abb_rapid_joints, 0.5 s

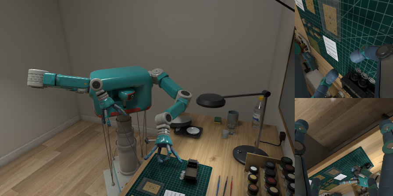R joints 109 67 -87 131 97 -57 31, 383 -115 190, 21 32 -92, 50 77 39, 126, tips 0 -73 123, 72 0 123, 0 72 123, -72 0 123. L joints 73 28 -62 71 -137 51 -108, 684 51 62, 67 -30 -68, -75 -24 -62, 29, tips 0 21 111, 94 0 111, 0 -21 111, -96 0 108. Torso joints 331. Camera 1367 -229 666, -89 28 -35, 32 95 -5
T_ROB_R: MoveAbsJ [109.5,66.9,-87.1,131.2,96.9,-57.4,31.3], vmax, fine, tool0;
T_ROB_R: g_MoveTo 126.1;
T_ROB_R: Set_thumb [0.0,-72.5,123.2];
T_ROB_R: Set_index [72.4,0.0,123.3];
T_ROB_R: Set_middle [0.0,72.4,123.3];
T_ROB_R: Set_ring [-72.4,0.0,123.3];
T_ROB_L: MoveAbsJ [72.7,28.0,-62.4,71.5,-136.5,50.6,-107.7], vmax, fine, tool0;
T_ROB_L: g_MoveTo 29.0;
T_ROB_L: Set_thumb [0.0,21.5,111.3];
T_ROB_L: Set_index [93.8,0.0,110.7];
T_ROB_L: Set_middle [0.0,-20.9,111.1];
T_ROB_L: Set_ring [-96.2,0.0,108.3];
Set_torso [330.5];

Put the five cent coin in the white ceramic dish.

T_ROB_R: MoveAbsJ [109.5,66.8,-87.1,131.2,96.9,-57.4,31.4], vmax, fine, tool0;
T_ROB_R: Set_middle [0.0,72.3,123.3];
T_ROB_L: MoveAbsJ [78.0,16.3,-62.6,44.2,-126.6,40.8,-122.7], vmax, fine, tool0;
T_ROB_L: g_MoveTo 28.8;
T_ROB_L: Set_thumb [0.0,21.4,111.2];
T_ROB_L: Set_index [97.0,0.0,107.6];
T_ROB_L: Set_middle [0.0,-20.6,111.5];
T_ROB_L: Set_ring [-96.5,0.0,108.0];
